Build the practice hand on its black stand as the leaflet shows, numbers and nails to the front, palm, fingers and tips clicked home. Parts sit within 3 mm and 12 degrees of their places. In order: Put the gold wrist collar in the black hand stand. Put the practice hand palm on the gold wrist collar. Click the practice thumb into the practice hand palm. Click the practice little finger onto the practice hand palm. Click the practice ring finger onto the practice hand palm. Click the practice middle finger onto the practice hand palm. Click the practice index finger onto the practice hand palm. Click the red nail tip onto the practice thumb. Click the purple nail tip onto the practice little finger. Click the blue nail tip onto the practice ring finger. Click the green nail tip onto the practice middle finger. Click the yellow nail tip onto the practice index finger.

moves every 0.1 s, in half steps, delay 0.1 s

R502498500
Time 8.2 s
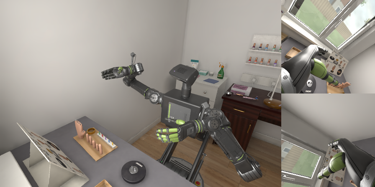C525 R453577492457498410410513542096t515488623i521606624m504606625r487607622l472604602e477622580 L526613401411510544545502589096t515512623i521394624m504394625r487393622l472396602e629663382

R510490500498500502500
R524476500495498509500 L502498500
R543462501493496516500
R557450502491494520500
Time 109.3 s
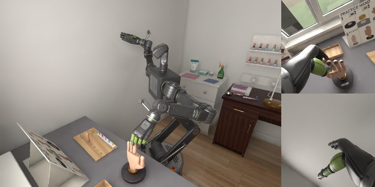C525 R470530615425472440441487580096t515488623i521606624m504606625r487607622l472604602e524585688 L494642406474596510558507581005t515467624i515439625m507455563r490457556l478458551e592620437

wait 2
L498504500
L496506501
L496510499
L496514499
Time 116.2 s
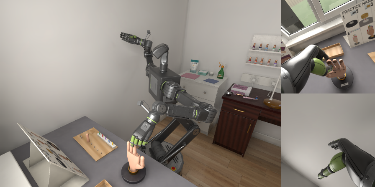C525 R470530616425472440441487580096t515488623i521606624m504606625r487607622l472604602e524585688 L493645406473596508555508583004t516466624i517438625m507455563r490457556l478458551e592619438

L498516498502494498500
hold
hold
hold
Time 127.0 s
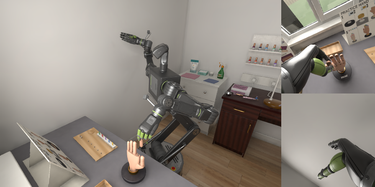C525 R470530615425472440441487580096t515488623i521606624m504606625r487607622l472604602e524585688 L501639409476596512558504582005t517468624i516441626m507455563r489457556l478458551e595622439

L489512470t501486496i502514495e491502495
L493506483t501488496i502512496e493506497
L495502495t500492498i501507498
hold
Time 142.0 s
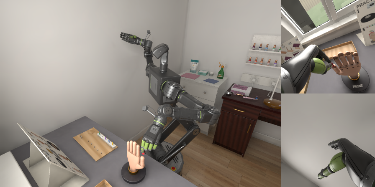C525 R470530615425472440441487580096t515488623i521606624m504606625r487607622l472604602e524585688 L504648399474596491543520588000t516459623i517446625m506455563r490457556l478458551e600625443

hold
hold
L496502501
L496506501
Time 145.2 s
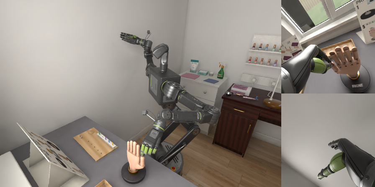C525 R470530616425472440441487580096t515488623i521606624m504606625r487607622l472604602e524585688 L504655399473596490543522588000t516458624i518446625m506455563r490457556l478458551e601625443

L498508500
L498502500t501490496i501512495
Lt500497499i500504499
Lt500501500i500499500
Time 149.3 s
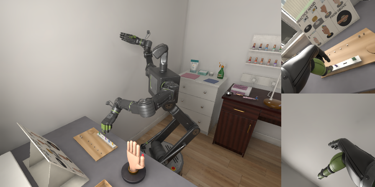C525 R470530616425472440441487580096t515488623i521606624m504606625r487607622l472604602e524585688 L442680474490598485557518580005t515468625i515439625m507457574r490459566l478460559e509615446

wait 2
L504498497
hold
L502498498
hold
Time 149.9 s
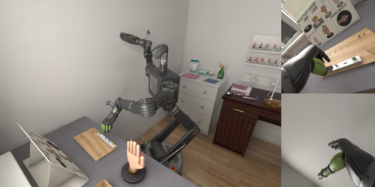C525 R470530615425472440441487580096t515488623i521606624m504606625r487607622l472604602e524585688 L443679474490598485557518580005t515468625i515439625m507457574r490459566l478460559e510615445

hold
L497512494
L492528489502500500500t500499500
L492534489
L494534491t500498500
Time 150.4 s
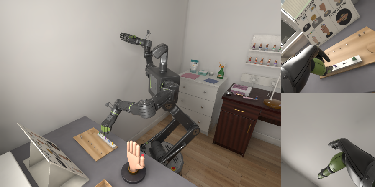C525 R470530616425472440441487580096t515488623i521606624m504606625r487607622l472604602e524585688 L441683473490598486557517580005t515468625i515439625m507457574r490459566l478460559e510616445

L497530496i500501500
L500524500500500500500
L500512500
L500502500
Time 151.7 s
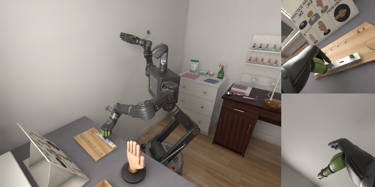C525 R470530615425472440441487580096t515488623i521606624m504606625r487607622l472604602e524585688 L441690472490599486557517580000t515460625i516446626m507457574r490459566l478460559e509620446

hold
L502496498t501489497i501509497m500500497r500500497
L502480498t501490497m500500497r500500497l501500498
L502464498i502510497m500500497l500500498
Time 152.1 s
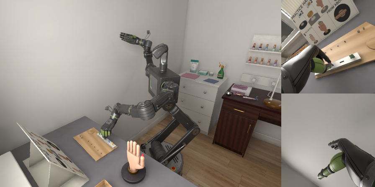C525 R470530616425472440441487580096t515488623i521606624m504606625r487607622l472604602e524585688 L441688472490599486557517580000t515458624i516445626m507457570r490459562l479460556e509619446

L508456490
L519454478500498500500m500500497r500500497l500500498
L530448460500496500500
L541444446500496500500t502491497m500500497r500499497l500499498
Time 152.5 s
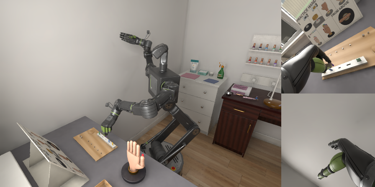C525 R470530616425472440441487580096t515488623i521606624m504606625r487607622l472604602e524585688 L443680469490599486556517581000t515458624i517445626m507456567r490460560l479460554e512616443

L548438437500496500500
L550436435498494500500m500499497r500499498l500499498
L550436435498494500500
L550438437500496500500
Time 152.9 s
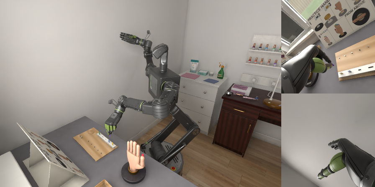C525 R470530615425472440441487580096t515488623i521606624m504606625r487607622l472604602e524585688 L455664453490598485553518583000t515458624i517445626m507456563r490459557l478459551e532609434

L548438437500496500500m500499499r499499499l500499499
L548438437498494500500
L548436437498494500500
L550436437500494500500
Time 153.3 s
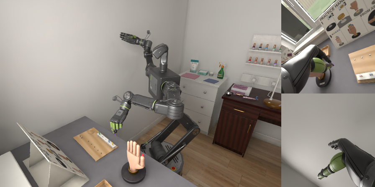C525 R470530615425472440441487580096t515488623i521606624m504606625r487607622l472604602e524585688 L466651440490598484549519585000t515458624i517445626m507455563r490458556l478458551e549608430

L548436435500494500500
L548438437
L546446439498496500500
L543456444498496500500
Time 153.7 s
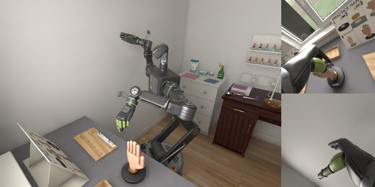C525 R470530615425472440441487580096t515488623i521606624m504606625r487607622l472604602e524585688 L477638426490598483546520586000t515458624i517445626m507455563r490458556l478458551e564610430

L538478449
L533498454500498500500
L526508463
L520510472
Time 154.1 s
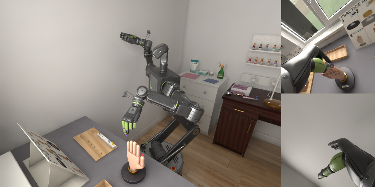C525 R470530615425472440441487580096t515488623i521606624m504606625r487607622l472604602e524585688 L484635416490598483545520587000t515458624i517445626m507455563r490458556l478458551e571613431

L511506484
L503502495
hold
hold
L498500500
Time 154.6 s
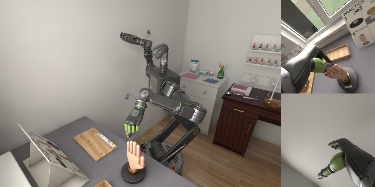C525 R470530615425472440441487580096t515488623i521606624m504606625r487607622l472604602e524585688 L486637414490598483545520587000t515458624i517445626m507455563r490458556l478458551e575614431

hold
L498504502
L499506504500500498500
L499508504
L498508502498502498500
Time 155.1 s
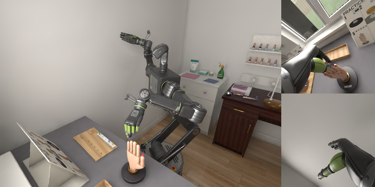C525 R470530615425472440441487580096t515488623i521606624m504606625r487607622l472604602e524585688 L486638414491598483545520587000t515458624i517445626m507455563r490458556l478458551e575615431

L498508500
L496508501500500500500
L496508499
L495506497
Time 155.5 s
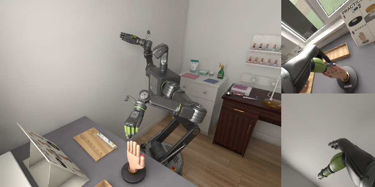C525 R470530615425472440441487580096t515488623i521606624m504606625r487607622l472604602e524585688 L486640414491598482546520587000t515458624i517445626m507455563r490458556l478458551e575615432

L496506499
L498506500
L500506500t502492497r500499499
L500506502
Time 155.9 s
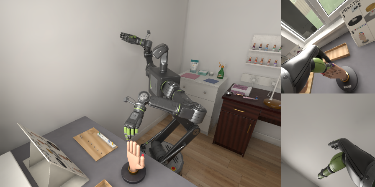C525 R470530615425472440441487580096t515488623i521606624m504606625r487607622l472604602e524585688 L485641413491598482546520587000t515458624i517445626m507455563r490458556l478458551e575615432

L498506502
L498506502
L498506500
L500508500
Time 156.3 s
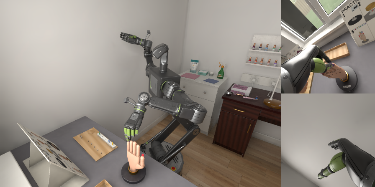C525 R470530615425472440441487580096t515488623i521606624m504606625r487607622l472604602e524585688 L486643414491598482546520587000t516459624i517446626m507455563r490457556l478458550e575615432

L500508500
L498498500
hold
hold
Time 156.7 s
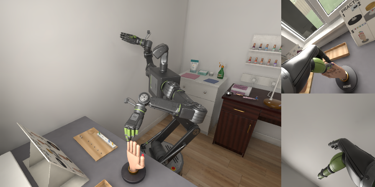C525 R470530615425472440441487580096t515488623i521606624m504606625r487607622l472604602e524585688 L486643414491598482546520587000t516459624i517446626m507455563r490457556l478458550e575615432

hold
hold
hold
L498502500t502489497i501512495
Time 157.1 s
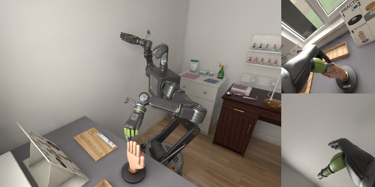C525 R470530615425472440441487580096t515488623i521606624m504606625r487607622l472604602e524585688 L486643414491598482546520587000t516459624i517446626m507455563r490457556l478458550e575615432

L498504500t503486496i502515494
L500508500t503485495
L500512500
L500514500i503515494
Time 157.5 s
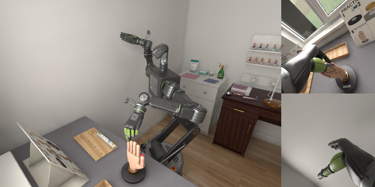C525 R470530615425472440441487580096t515488623i521606624m504606625r487607622l472604602e524585688 L486643414491598482546520587000t516458625i516446626m507455563r490457556l478458550e576615432

L498516498
L498518498
L500520498
L499522496
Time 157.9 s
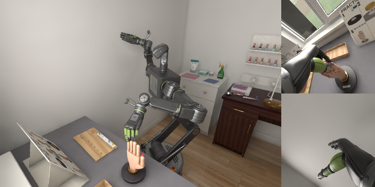C525 R470530616425472440441487580096t515488623i521606624m504606625r487607622l472604602e524585688 L485644414490598481546521586000t516458625i518446626m507455563r490457556l478458550e576615432

hold
L497502496500500500500
L499502496502500498500t500485494i501515494
hold
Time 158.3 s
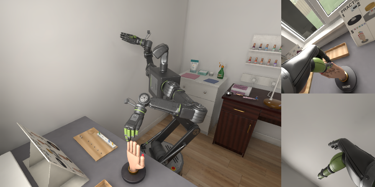C525 R470530616425472440441487580096t515488623i521606624m504606625r487607622l472604602e524585688 L485644414490598481546521586000t516458624i518446626m507455563r490457556l478458550e576615432

hold
hold
hold
L505504495
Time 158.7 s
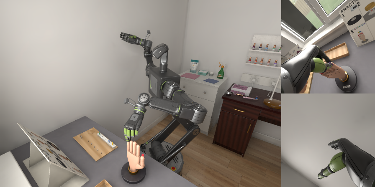C525 R470530616425472440441487580096t515488623i521606624m504606625r487607622l472604602e524585688 L485644414491598482546521586000t515457624i517445626m507455563r490457556l478458550e576615432

L509504492502498498500
L505508493
L501512496
L500516498
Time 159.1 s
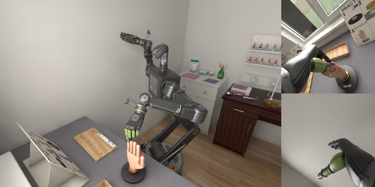C525 R470530615425472440441487580096t515488623i521606624m504606625r487607622l472604602e524585688 L486644413491598482546520587000t515457624i517445626m507455563r490457556l478458550e577615432

L500518498
L499522496t502487495
L499524496
L501524496
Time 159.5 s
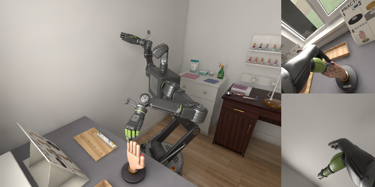C525 R470530616425472440441487580096t515488623i521606624m504606625r487607622l472604602e524585688 L486644413490598481545521587000t514456624i517445626m507455563r490457556l478458550e577616432

hold
L499524496
hold
hold
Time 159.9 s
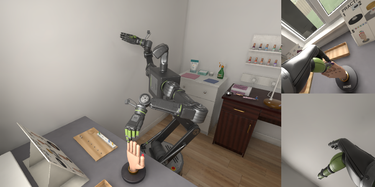C525 R470530616425472440441487580096t515488623i521606624m504606625r487607622l472604602e524585688 L486644413490598481545521587000t514456624i517444626m507455563r490457556l478458550e577616432

L501524496
L503524495
hold
hold
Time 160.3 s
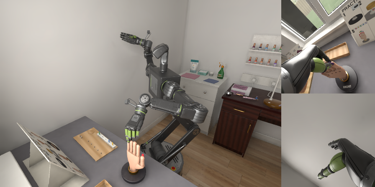C525 R470530616425472440441487580096t515488623i521606624m504606625r487607622l472604602e524585688 L487644413490598481545521587000t514456624i517444626m507455563r490457556l478458550e577616432

L499524496
hold
L498524498
hold
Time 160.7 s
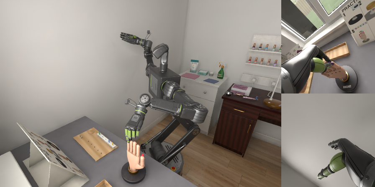C525 R470530616425472440441487580096t515488623i521606624m504606625r487607622l472604602e524585688 L486644413490598481545521587000t514456624i517444626m507455563r490457556l478458550e577616432

hold
hold
hold
L501524496
hold
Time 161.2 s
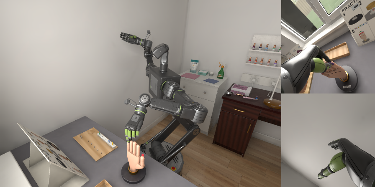C525 R470530616425472440441487580096t515488623i521606624m504606625r487607622l472604602e524585688 L486644413490598481545521587000t514456624i516444626m507455563r490457556l478458550e577616432

hold
L500524498
hold
L498522498
L496522499
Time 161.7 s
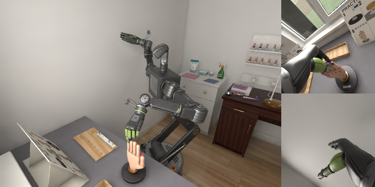C525 R470530616425472440441487580096t515488623i521606624m504606625r487607622l472604602e524585688 L486644413490598481545521587000t514456624i517444626m507455563r490457556l478458550e577616432

hold
hold
L498524500
hold
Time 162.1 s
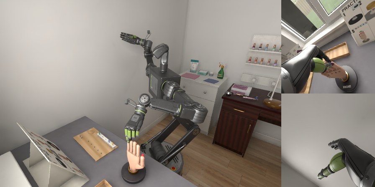C525 R470530616425472440441487580096t515488623i521606624m504606625r487607622l472604602e524585688 L486644413490598481545521587000t514456624i516444626m507455563r490457556l478458550e576615432

hold
hold
hold
hold
L498518498i502515494
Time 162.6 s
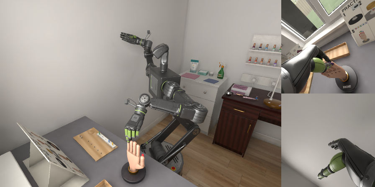C525 R470530616425472440441487580096t515488623i521606624m504606625r487607622l472604602e524585688 L486644413490598481545522587000t514456624i516444626m507455563r490457556l478458550e576615432

L498514498t502489496
L500508498t502490497i502514495
L500500500
L500494502t502490497i502513496
